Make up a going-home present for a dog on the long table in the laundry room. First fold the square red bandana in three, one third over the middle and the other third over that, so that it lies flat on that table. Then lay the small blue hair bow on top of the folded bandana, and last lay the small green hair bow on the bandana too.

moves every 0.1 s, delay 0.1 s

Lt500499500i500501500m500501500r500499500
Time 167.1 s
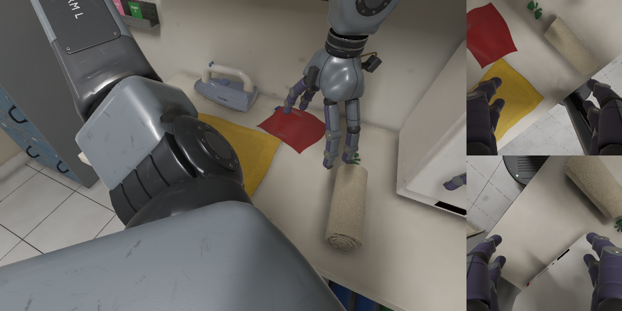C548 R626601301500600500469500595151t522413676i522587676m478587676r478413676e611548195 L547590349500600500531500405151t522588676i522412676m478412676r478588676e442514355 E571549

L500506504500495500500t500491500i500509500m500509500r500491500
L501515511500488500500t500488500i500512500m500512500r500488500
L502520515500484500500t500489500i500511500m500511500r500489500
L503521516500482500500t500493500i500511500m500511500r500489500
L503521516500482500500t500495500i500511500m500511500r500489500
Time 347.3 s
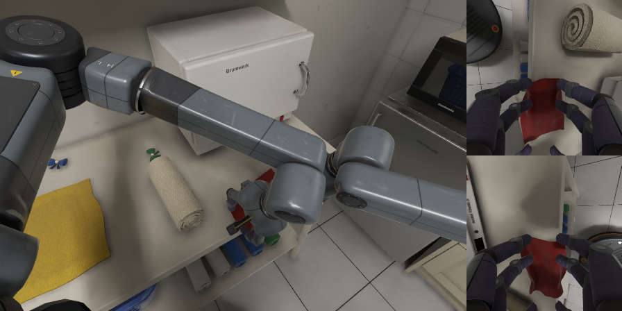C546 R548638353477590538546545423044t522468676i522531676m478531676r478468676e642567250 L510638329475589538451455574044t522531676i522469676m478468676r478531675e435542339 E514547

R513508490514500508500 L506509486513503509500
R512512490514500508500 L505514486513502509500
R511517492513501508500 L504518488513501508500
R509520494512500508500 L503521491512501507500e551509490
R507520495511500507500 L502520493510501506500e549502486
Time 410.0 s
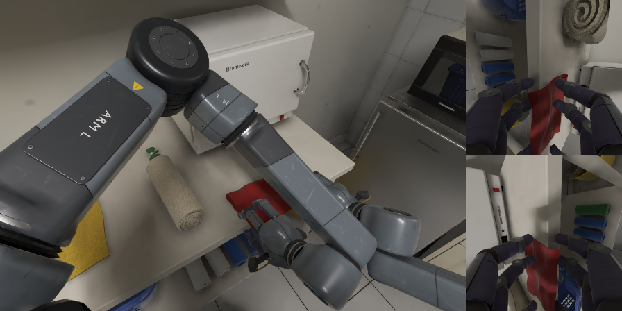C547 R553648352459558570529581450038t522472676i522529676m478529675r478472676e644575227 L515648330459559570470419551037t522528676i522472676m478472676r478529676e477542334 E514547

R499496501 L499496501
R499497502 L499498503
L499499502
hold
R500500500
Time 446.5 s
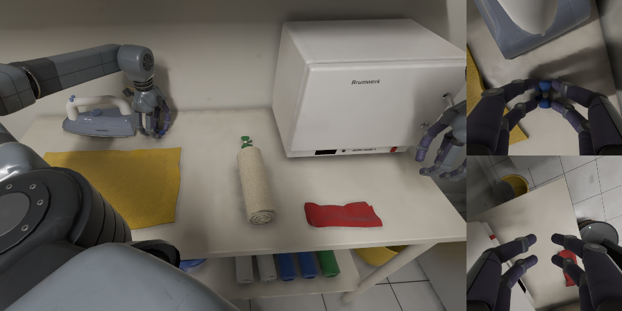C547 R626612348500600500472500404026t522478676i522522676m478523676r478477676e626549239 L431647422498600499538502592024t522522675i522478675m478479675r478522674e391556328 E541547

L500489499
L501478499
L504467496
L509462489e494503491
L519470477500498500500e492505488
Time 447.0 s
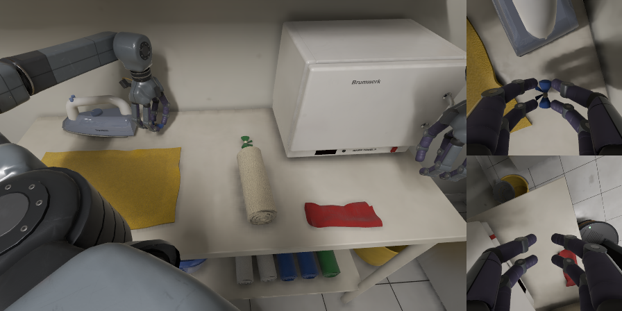C547 R626612348500600500472500404026t522478676i522522676m478523676r478477676e626549239 L433635420498600499538501592023t522521675i522479675m478479674r478522674e390555326 E541547

L527482467500497500500e491503486
L531491462500497500500e491503485
L533496460499497499500e493502488
L533498460499497499500e494502489
L532499460499497499500e494502489
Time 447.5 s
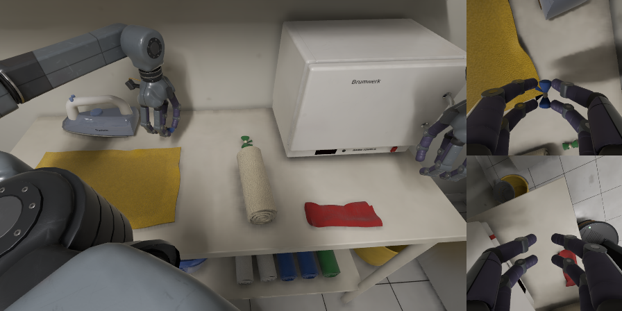C547 R626612348500600500472500404026t522478676i522522676m478523676r478477676e626549239 L448627401499600500533500594023t522521675i522479675m478479674r478522674e385557318 E541547

L533498460499497499500e496500493
L534498461499496499500e498502496
L536497463500496499500
L538495466500497499500
L540496468499497500500
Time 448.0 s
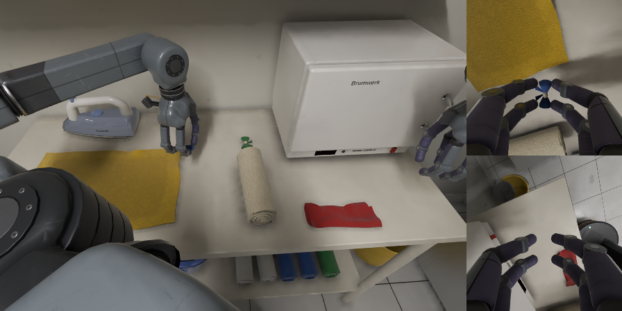C546 R626612348500600500472500404026t522478676i522522676m478523676r478477676e626549239 L467627380500600501526499596023t522521675i522479675m478479674r478522674e383559315 E541547

L542494471499496500500
L543493473499496499500e515498524
L543493474499497499500e518498527
L543492474499497500500e521495530
L543492473500496500500
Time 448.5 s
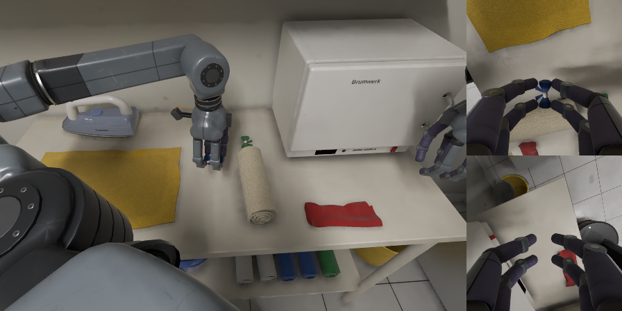C547 R626612348500600500472500404026t522478676i522522676m478523676r478477676e626549239 L491622364500600500520500598023t522521675i522479675m478479674r478522674e390556327 E541547

L543493474500496499500
L544493474499497499500
L545495476499497500500
L546497478500496500500
L547500482500497499500e546490529
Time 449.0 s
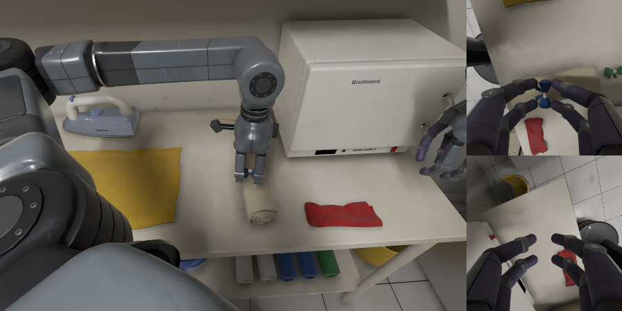C547 R626612348500600500472500404026t522478676i522522676m478523676r478477676e626549239 L515619350499600500513500599023t522521675i522479675m478479674r478522674e408551345 E541547

L548504486499498499500e547488526
L549506489499498499500
L549508491500498499500
L550508492500498500500
L550508492500498500500
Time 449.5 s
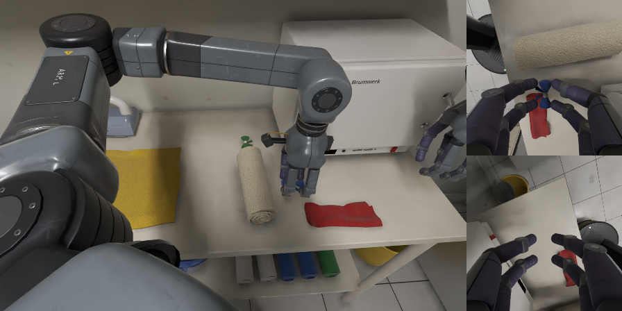C547 R626612348500600500472500404026t522478676i522522676m478523676r478477676e626549239 L543622342498600499508501600023t522521675i522479675m478479674r478522674e436547359 E541547

L550508492500498499500
L549508492500498499500
L547508493500498499500e548498500
L544507493500498499500e543501498
L539506494500498499500e538503496
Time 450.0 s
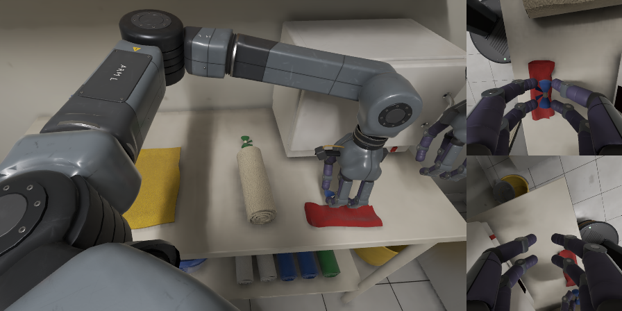C547 R626612348500600500472500404026t522478676i522522676m478523676r478477676e626549239 L568626338498600498504502600023t522521675i522479675m478479674r478522674e467546363 E541547

L534506495
L527505497500499499500
L521503498500499499500
L511502499
hold
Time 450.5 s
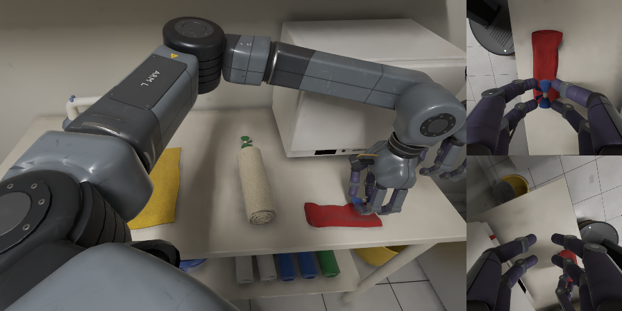C547 R626612348500600500472500404026t522478676i522522676m478523676r478477676e626549239 L586629334498600498501502600023t522521675i522479675m478479674r478522674e484549360 E541547

hold
hold
L500500500
hold
L500507500m500506498r500495499
L500519500
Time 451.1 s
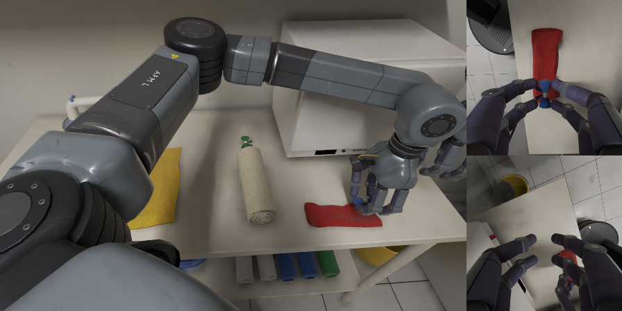C547 R626612348500600500472500404026t522478676i522522676m478523676r478477676e626549239 L586629334498600498501502600023t522521675i522479675m478479674r478522674e485549360 E541547

L500527500
L500527500
L500522500
L500516500
L499510499
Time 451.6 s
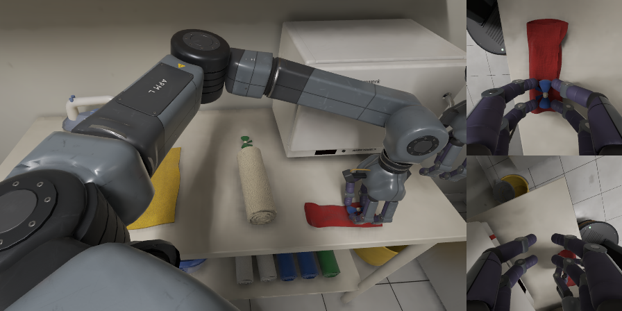C547 R626612348500600500472500404026t522478676i522522676m478523676r478477676e626549239 L586641334498600498501502600023t522521675i522479674m478479674r478522675e486554359 E541547

hold
L500500500t500494498i500510497m500508497r500491497
L500500500
hold
Lt500495499i500507498m500506499r500493498
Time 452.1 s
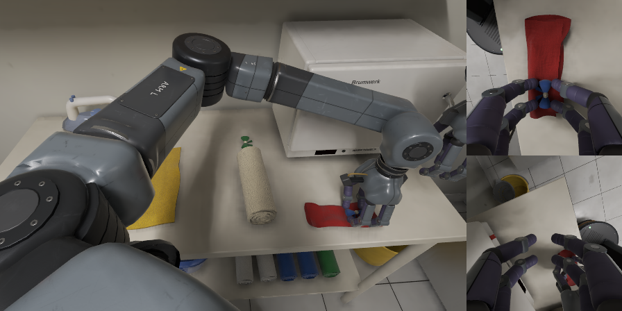C547 R626612348500600500472500404026t522478676i522522676m478523676r478477676e626549239 L586645334498600498501502600022t522521675i522480674m478480674r478522675e486555359 E541547

Lt500502500i500499500m500499500r500500499
Lt500509501i500491501m500490501r500508501
Lt500511501i500488501m500488501r500511501
Lt500509501i500489501m500489501r500510501
Li500494501m500495501r500505501
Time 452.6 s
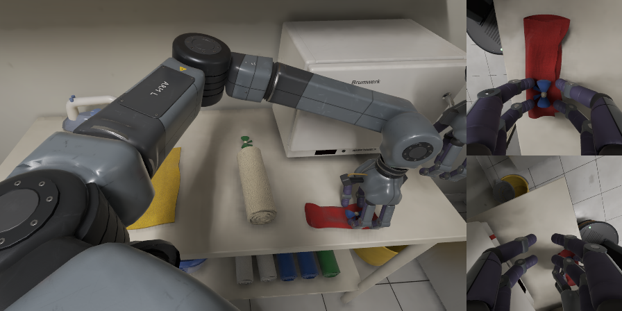C547 R626612348500600500472500404026t522478676i522522676m478523676r478477676e626549239 L586645334498600498501502600037t522529675i522473675m478472675r478528675e486555359 E541547

hold
hold
hold
Li500501500
hold
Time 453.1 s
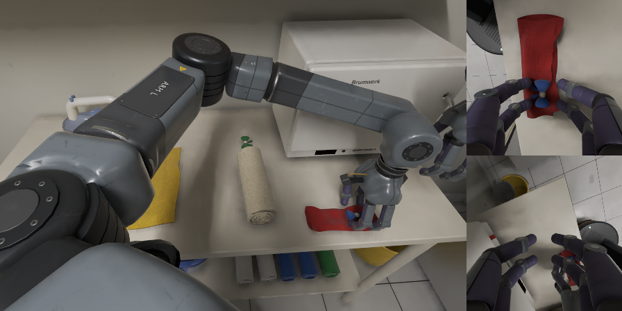C547 R626612348500600500472500404026t522478676i522522676m478523676r478477676e626549239 L586645334498600498501502600047t522533676i522467676m478467676r478533676e486555359 E541547

hold
L500489500t500503500i500497500m500497500r500503500
L498477500
L492468502t500502500
L485466503500501500500
